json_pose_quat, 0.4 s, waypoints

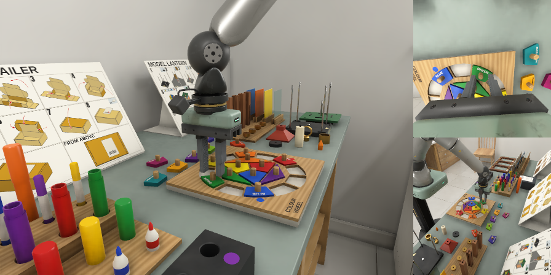R 533 68 827, 0 0 -100, 100 -2 0, 28. Base. Camera 284 486 1040, 50 -81 -29, -85 -52 -3
{"arm": {"position": [0.533, 0.068, 0.827], "rotation": [0.001, 0.716, 0.698, 0.001], "gripper": 0.028}, "base": [0.000, 0.000, 0.000]}

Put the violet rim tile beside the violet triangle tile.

{"arm": {"position": [0.643, -0.037, 0.839], "rotation": [-0.002, 0.680, 0.733, 0.000]}}
